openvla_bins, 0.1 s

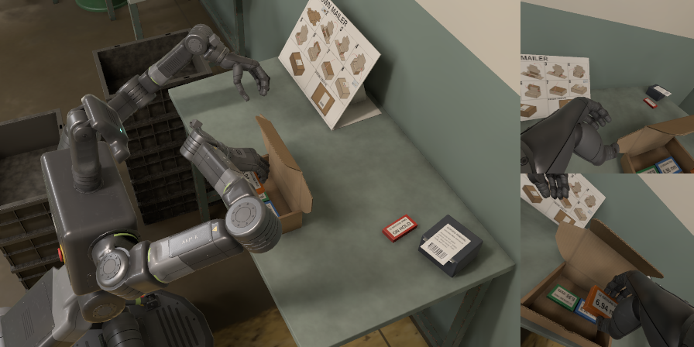R -34 8 1627, 13 62 77, 92 -36 14, 42, tips 14 22 124, 21 78 125, 4 79 125, -13 77 122, -27 76 109. L -15 -231 1743, 30 95 11, -92 32 -23, 39, tips 15 -20 124, 21 -74 125, 4 -74 125, -13 -75 122, -27 -77 109. Base. Camera 1415, -3 -65 -76

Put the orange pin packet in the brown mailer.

138 128 143 128 127 126 72 128 128 128 128 128 128 128 128 128 128 128 128 128 128 128 128 128 128 128 128 128 105 128 128 128 128 128 128 128 128 128 128 128 128 128 128 128 128 128 128
